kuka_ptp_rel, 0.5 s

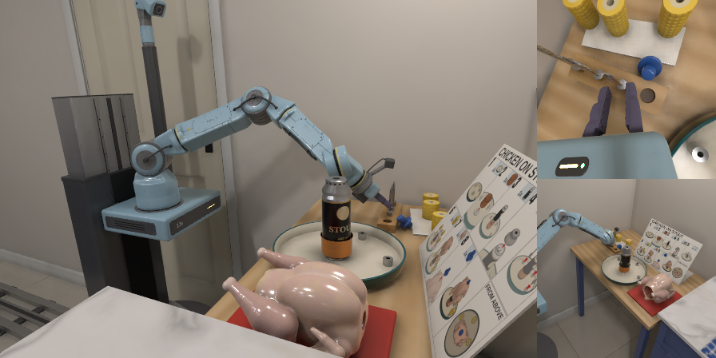R joints -25 64 -40 75 93 49 71, 810 122 68, 64 37 -67, 50 -86 0, 22. Torso joints 471. Base. Camera 899 -835 401, -42 87 -26, 91 42 -5

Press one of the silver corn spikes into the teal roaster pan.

PTP_REL {A1 -0.13, A2 2.37, A3 0.47, A4 -3.17, A5 0.39, A6 -1.52, A7 2.22}
GRIP(12.0)
